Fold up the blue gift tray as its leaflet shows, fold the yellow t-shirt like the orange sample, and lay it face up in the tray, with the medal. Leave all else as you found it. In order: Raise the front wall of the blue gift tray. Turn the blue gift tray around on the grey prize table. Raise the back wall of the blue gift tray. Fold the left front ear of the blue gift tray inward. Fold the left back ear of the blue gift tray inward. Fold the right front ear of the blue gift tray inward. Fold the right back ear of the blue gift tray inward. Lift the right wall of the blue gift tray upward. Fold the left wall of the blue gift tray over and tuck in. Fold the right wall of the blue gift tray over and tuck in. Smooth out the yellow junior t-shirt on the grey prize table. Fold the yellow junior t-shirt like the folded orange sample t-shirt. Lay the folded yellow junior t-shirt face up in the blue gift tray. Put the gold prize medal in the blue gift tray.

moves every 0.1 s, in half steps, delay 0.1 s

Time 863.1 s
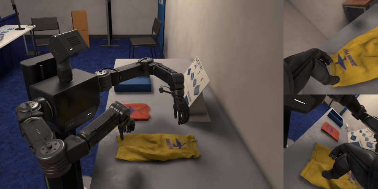C528 R478671482500600500517500599044t512511605i518568605m503568605r490568602l477569592e431635402 L546672509499600500476500597044t513489604i517432605m504432605r490432602l477431592e506633596

R484520544e529510524 L529518503
R491510524e515508513 L514508502
Re505504504
hold
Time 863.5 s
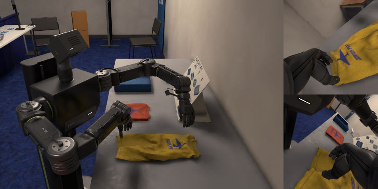C528 R476675489500600499509501600044t512511605i518568605m503568605r490568602l477569592e434636405 L552675510500600500480500598044t513489604i517432605m504432605r490432602l477431592e507633594

hold
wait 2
R497500497 L497498497
hold
R497500497
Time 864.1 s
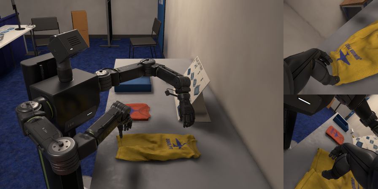C528 R476675489500600500509500600044t512511605i518568605m503568605r490568602l477569592e434636405 L552675509500600500480500598044t513489604i517432605m504432605r490432602l477431592e507633594

hold
hold
R495524519500494500500 L512524505500504500500
R492548540502488501500 L526552509500508500500
R491568555503484500500 L538572514500510500500
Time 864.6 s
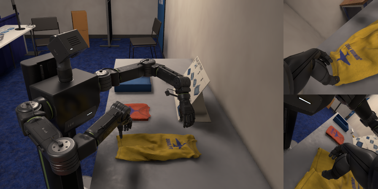C528 R475676489500600500508500600044t512511605i518568605m503568605r490568602l477569592e435637405 L552676509500600500481500598044t513489604i517432605m504432605r490432602l477431592e508634594

R491574558501482498500 L537578515500510500500
R491580542 L525580510500508500500
R492580522e510542519 L509578505
R494558508e502530510 L502556501
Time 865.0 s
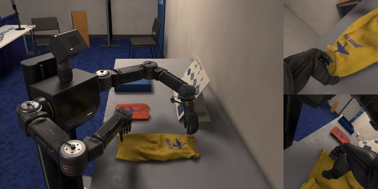C528 R474689499500600500498500600044t512511605i518568605m503568605r490568602l477569592e440645411 L558689512499600500487500599044t513489604i517432605m504432605r490432602l477431592e510637591

R496530502e500512503
L497506500
R497500500500498500500
hold
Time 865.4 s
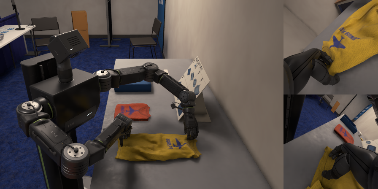C528 R474696500500600500498500600044t512511605i518568605m503568605r490568602l477569592e440648412 L559696512500600500488500599044t513489604i517432605m504432605r490432602l477431592e510639590

R498498499
hold
hold
R497502500 L497500500
R497504500 L497502500
